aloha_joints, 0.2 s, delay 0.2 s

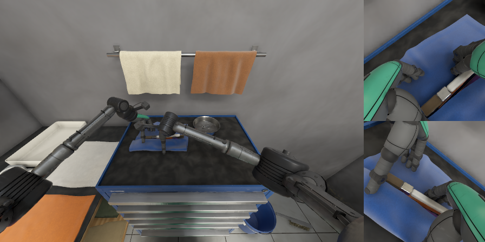R joints 60 11 -71 88 28 -80 66, 509 85 130, -3 9 -100, 100 7 -3, 96, tips 15 -12 123, 21 104 125, 4 107 125, -13 107 122, -28 103 103. L joints 49 36 -41 85 58 -78 24, 553 171 140, -27 -20 -94, -95 18 23, 96, tips 15 12 123, 21 -105 125, 4 -106 126, -13 -107 121, -28 -103 103. Torso joints 359. Base. Head 0 36. Camera 99 0 579, 79 0 -61, 0 -100 0
[0.854, 0.636, -0.708, 1.483, 1.009, -1.356, 0.427, 1.00, 0.015, 0.012, 0.123, 0.021, -0.105, 0.125, 0.004, -0.106, 0.126, -0.013, -0.107, 0.121, -0.028, -0.103, 0.103, 1.044, 0.191, -1.230, 1.533, 0.488, -1.395, 1.156, 1.00, 0.015, -0.012, 0.123, 0.021, 0.104, 0.125, 0.004, 0.107, 0.125, -0.013, 0.107, 0.122, -0.028, 0.103, 0.103, 0.359, 0.000, 0.000, 0.000, -0.001, 0.629]

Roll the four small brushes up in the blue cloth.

[0.857, 0.627, -0.713, 1.461, 1.016, -1.364, 0.420, 1.00, 0.015, 0.012, 0.123, 0.021, -0.106, 0.125, 0.003, -0.108, 0.126, -0.014, -0.107, 0.121, -0.028, -0.104, 0.103, 1.050, 0.171, -1.215, 1.520, 0.543, -1.450, 1.137, 1.00, 0.015, -0.012, 0.123, 0.021, 0.106, 0.124, 0.004, 0.107, 0.125, -0.013, 0.107, 0.122, -0.028, 0.105, 0.102, 0.359, 0.000, 0.000, 0.000, -0.003, 0.629]
